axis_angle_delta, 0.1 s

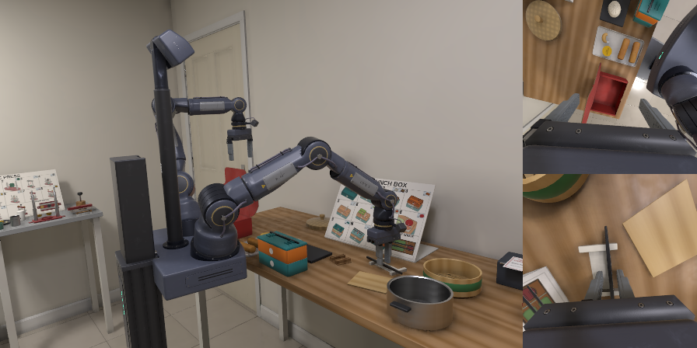R 606 -353 32, 0 0 -100, -100 6 0, 24. L 356 238 382, 0 0 -100, -93 -36 0, 110. Base. Camera -331 -1223 559, 47 87 -16, 88 -48 -5

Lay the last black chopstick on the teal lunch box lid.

right position: 0.0 -0.1 -0.5; rotation: 0.12 0.99 -0.04 0.1
left position: 0.0 0.0 0.0; rotation: 0.93 0.33 -0.19 0.1
